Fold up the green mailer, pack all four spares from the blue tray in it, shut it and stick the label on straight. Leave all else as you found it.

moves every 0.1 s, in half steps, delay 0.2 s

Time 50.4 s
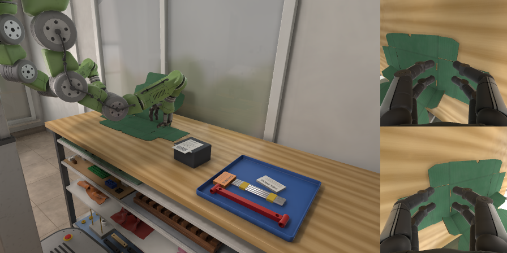C522 R456611532462588528430453553035t519475647i518526647m482525647r482475646e419572466 L370611595538588472428547551035t518525646i518474646m482474647r482525646e323574538

hold
hold
R500500500
hold
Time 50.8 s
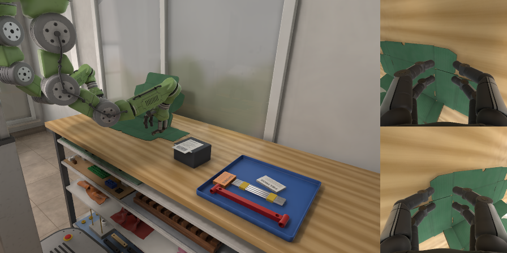C522 R453615530462588528429453552035t519475647i518526647m482525647r482475646e417574465 L369615591538588473429547552035t518525646i518474646m482474647r482525646e322576536

R500512497500498500500 L499512496
R501536499 L503536497
R503546500 L504546499499500501500
R501536499 L503534500
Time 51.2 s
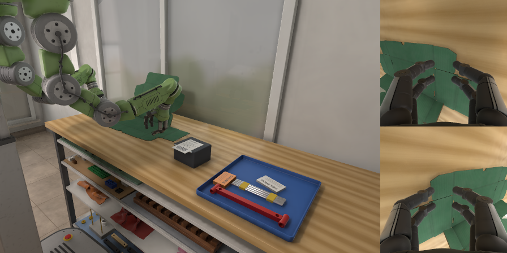C522 R453616530462588527429453552035t519475647i518526647m482525647r482475646e417574465 L369616591538588473429547552035t518525646i518474646m482474647r482525646e322576536

R500518500 L501518499
R496506499 L499508496
R493502499 L501502493t501501501
R490502501t500498501 L506500492
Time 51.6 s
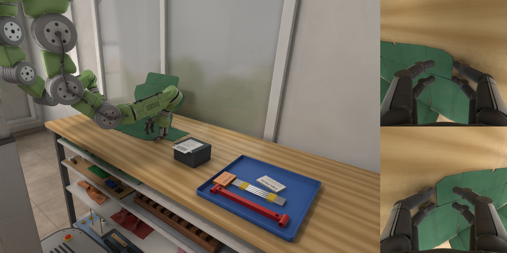C522 R454623530462588527429453552034t519476646i518526647m482525647r482475646e417576465 L370624591537588472429547552034t518524646i518474646m482474647r482525646e322578536

R489502506 L510500490
R487502507t500497501 L511500492t500502501
R487500507 L510500490t500502501
L509500492t500502501
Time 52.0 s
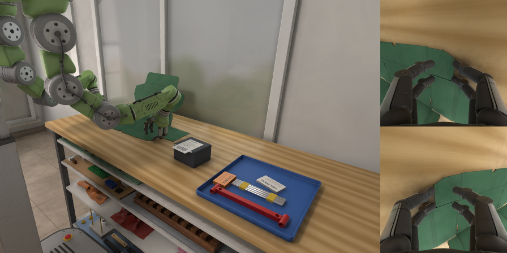C522 R452623531462589527428454552034t518476646i518526647m482525647r482475646e416576465 L371623590537589472428546552034t519524646i518474646m482474647r482525646e323578535

R490502504
R492502503r500504500 L506502494r500496500
R493498501t500501500i500499500m500498500r500503500 L504498496r500495500
R496492501t500505498i500493498m500493498r500508498 L503490494t500499500
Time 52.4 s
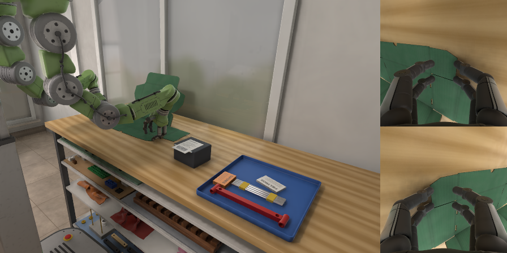C522 R451623532463589527428454552037t518473647i518526647m482525647r482471647e416576466 L372623590537589473428546552037t519527647i518474646m482474647r482529647e323578535

R494482503t500509498i500488497m500488497r500513497 L503482494t500498499r500493499
R493472501t500507498i500493498m500493498r500511497 L503472494r500491499
R487464504t500505499r500509498 L507466490
R482462507t500502500i500502501m500502501r500506499 L514462486t500497499i500501500m500501500r500493498
